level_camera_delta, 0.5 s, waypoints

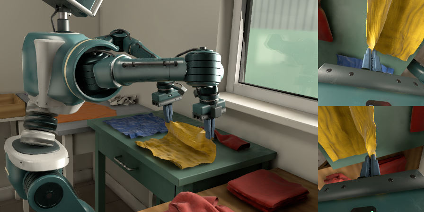R 193 369 1112, 11 99 8, 82 -14 56, 2. L 55 373 1304, 14 99 10, -81 17 -56, 2. Base. Camera 1291, 1 24 97, 100 -4 0

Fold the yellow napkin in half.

R452515472500500500503 L457515477507500491498 B500500500
